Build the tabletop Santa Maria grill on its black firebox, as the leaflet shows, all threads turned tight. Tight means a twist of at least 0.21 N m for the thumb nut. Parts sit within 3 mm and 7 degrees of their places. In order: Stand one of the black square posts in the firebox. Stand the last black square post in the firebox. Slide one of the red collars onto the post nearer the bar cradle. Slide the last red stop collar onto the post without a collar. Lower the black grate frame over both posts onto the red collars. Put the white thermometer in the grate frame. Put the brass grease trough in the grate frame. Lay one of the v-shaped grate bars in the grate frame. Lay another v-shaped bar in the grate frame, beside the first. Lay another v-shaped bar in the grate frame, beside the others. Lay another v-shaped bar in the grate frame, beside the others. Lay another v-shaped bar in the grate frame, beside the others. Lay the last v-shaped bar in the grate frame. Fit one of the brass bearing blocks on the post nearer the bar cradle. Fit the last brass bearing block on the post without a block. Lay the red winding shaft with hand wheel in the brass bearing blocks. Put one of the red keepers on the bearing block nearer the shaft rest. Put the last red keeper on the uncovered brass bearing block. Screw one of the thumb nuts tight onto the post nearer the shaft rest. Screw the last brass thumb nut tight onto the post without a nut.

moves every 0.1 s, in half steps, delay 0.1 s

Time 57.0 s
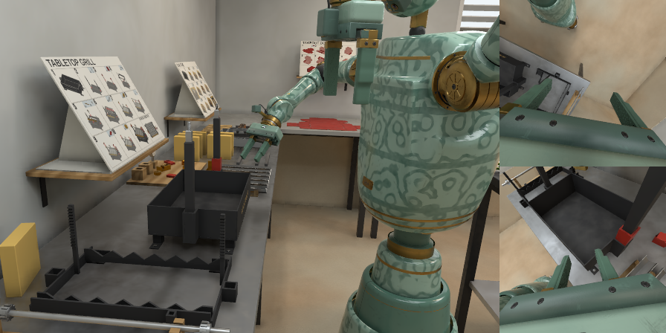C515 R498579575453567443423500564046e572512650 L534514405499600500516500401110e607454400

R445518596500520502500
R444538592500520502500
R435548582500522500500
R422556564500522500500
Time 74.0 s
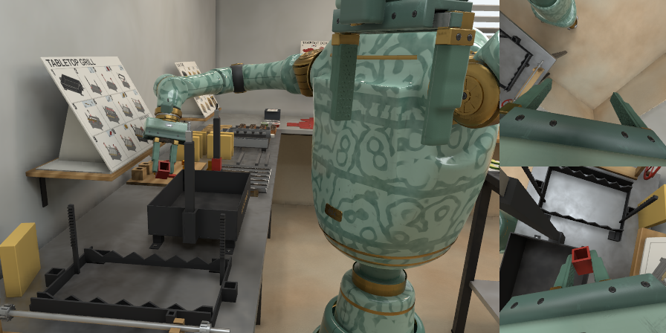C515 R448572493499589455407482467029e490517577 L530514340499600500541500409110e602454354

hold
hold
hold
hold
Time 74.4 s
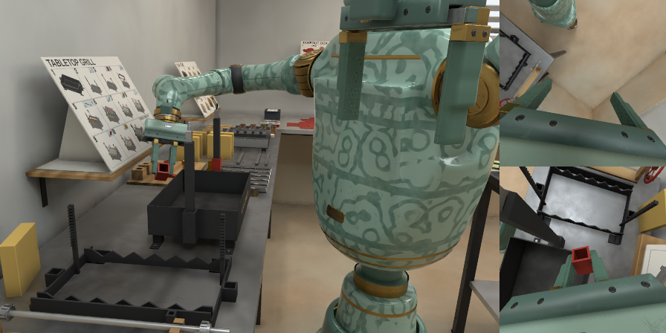C515 R447572493499589455408482467029e490517576 L530514340500600500541500409110e602454353

R503474497489504495500
R504450495479510488500
R504434495473514487500
R508428493471514487500
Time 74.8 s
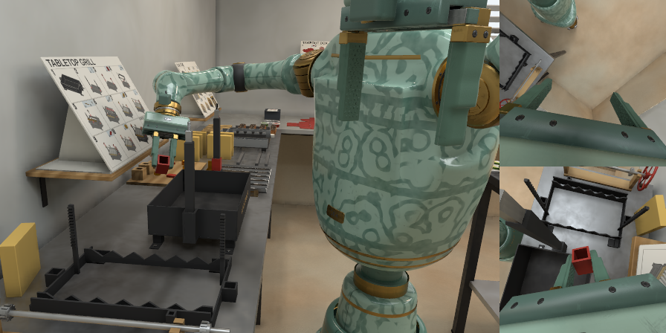C515 R448564492501583444405484475029e492515579 L530514340500600500541500409110e602454353

R511426490469514486500
R512426488467514485500
R514428489467516487500
R518430489467516489500
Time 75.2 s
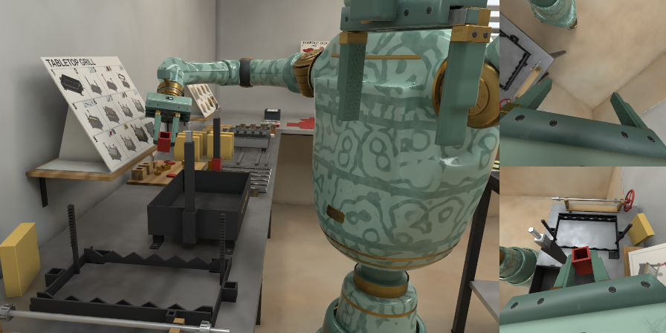C515 R450548490501568427401490489029e498511583 L530514340500600500541500409110e602454353

R524430487467516489500
R527432484467514491500
R533438482467514491500
R538446480466514493500
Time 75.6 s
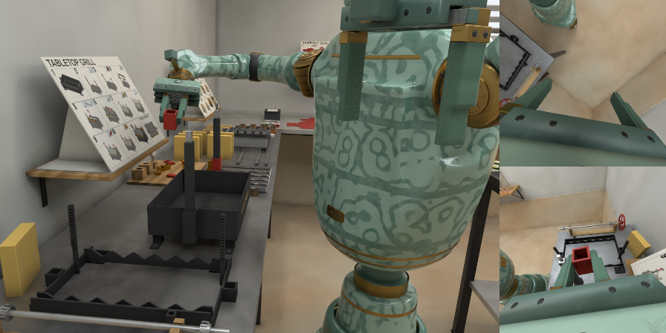C515 R456535486496549413400496502029e506507588 L530514340500600500541500409110e602454353

R537464482472512494500
R532484484478510496500
R519496491486504498500
hold
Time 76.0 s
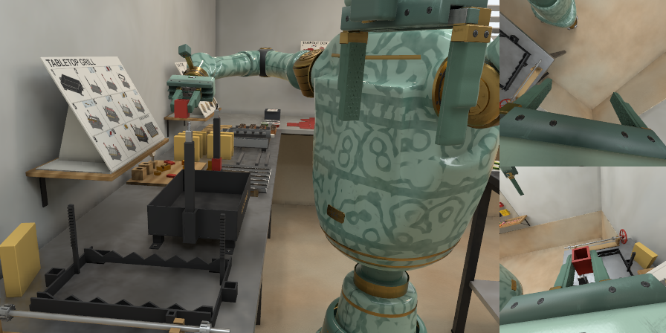C515 R462530483491535407400500510029e512504590 L530514340500600500541500409110e602454353

hold
hold
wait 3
R503498499
hold
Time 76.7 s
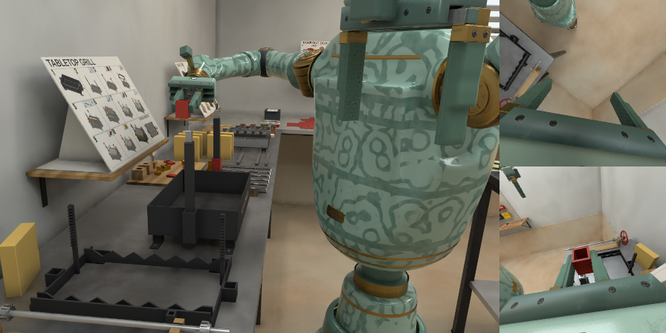C515 R463530483492534406400500509029e512504590 L530514340500600500541500409110e602454353

hold
hold
R514510498502500501500
R524524496503500499500
R519540498
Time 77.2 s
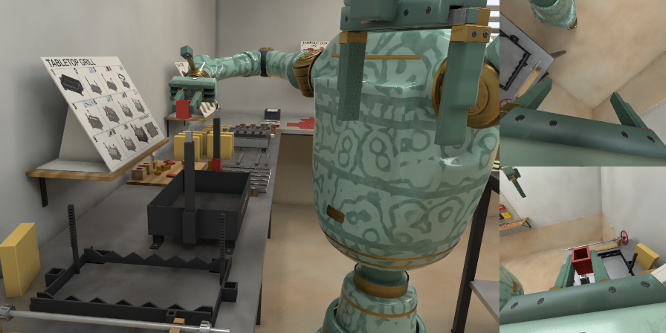C515 R464531482491535407400500509029e513503591 L530514340500600500541500409110e602454353

R508552502
R501552503
R499544502
R500530500502500501500
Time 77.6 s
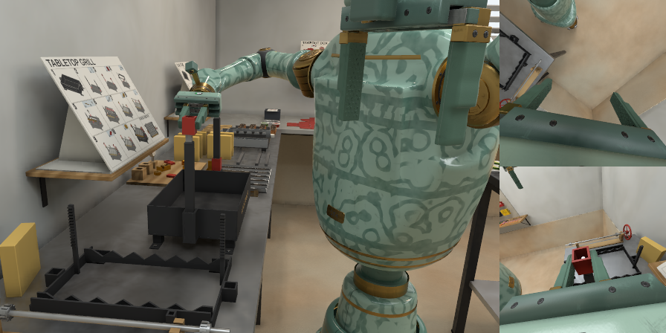C515 R466541482492535407400500509029e511505590 L530514340500600500541500409110e602454353

R503518497
R503514499
R500516500
R499510502
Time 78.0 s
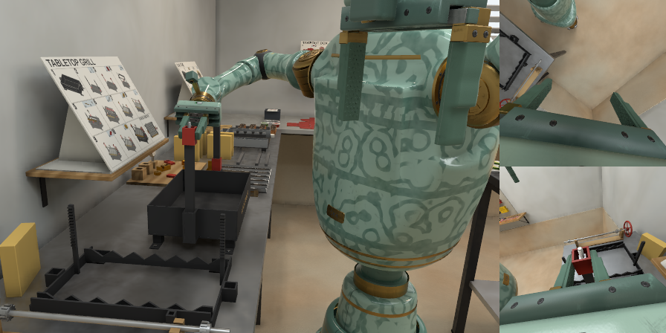C515 R466546482492536407400500509029e510506590 L530514340500600500541500409110e602454353

hold
hold
hold
R500532500
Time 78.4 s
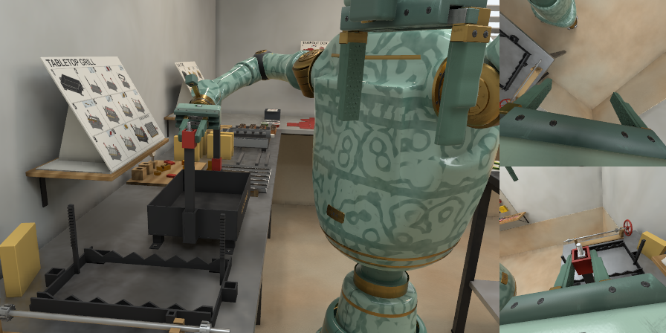C515 R466547482492536407400500509029e510506590 L530514340500600500541500409110e602454353

R500564500
R500586500
R500594500
R502598501
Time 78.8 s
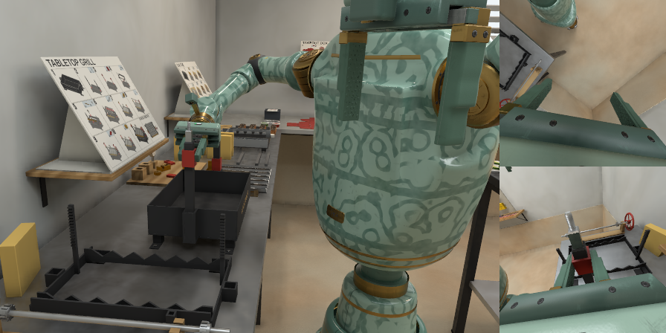C515 R466563482492535407400500509029e505511587 L530514340500600500541500409110e602454353

R502598501
R502592501
R500580500
R502560501e478524481
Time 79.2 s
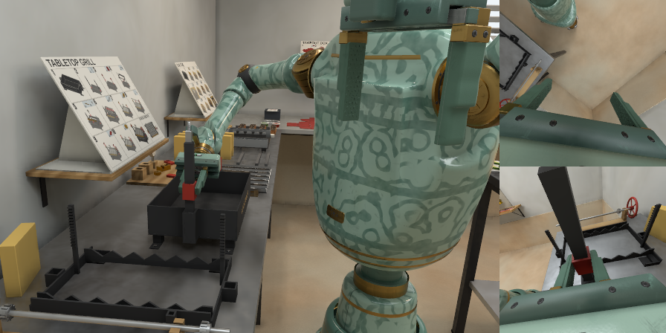C515 R466582482492535407400500509029e499519583 L530514340500600500541500409110e602454353

R502540501
R500518500
hold
hold
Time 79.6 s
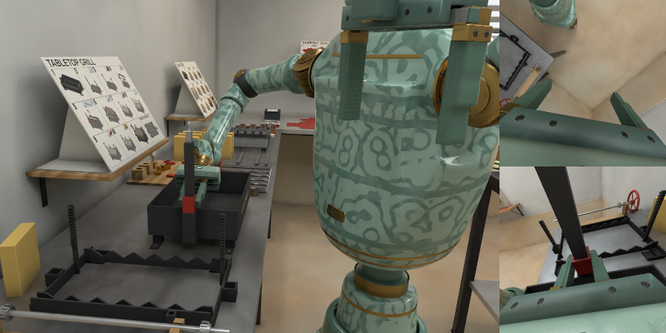C515 R466586482492534406400501509029e497521581 L530514340499600500541500409110e602454353

hold
R502506501504500502513
R502500501
hold
hold
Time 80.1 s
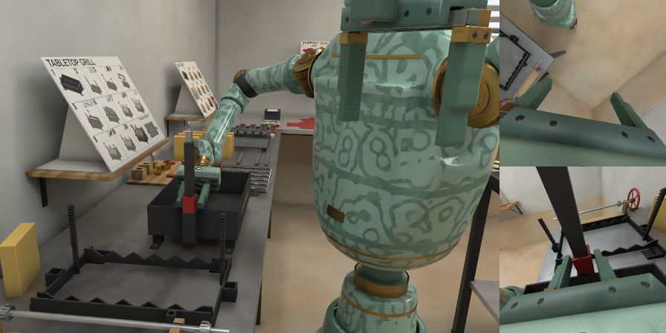C515 R466587482491535407400500509042e497521581 L530514340500600500541500409110e602454353

hold
hold
hold
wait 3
L506502496
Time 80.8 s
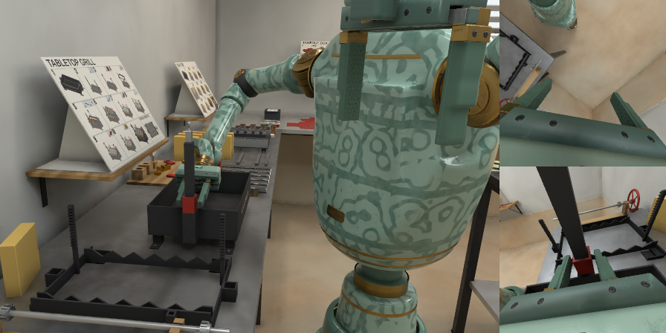C515 R466586482491536407400500509042e497520581 L530514340500600500541500409110e602454353

L513506491502502501500
L521512483503506503500
L529520476505508504500
L535528472507510503500
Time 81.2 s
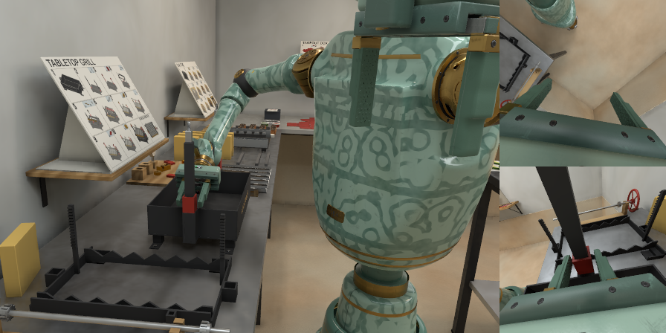C515 R466586482491536407400500509042e497520581 L534516336498600502538503408110e607458350

L539538474509512504500e541544477
L541548477510516507500e547556475
L539560483514522509500e547570471
L534572489515526509500
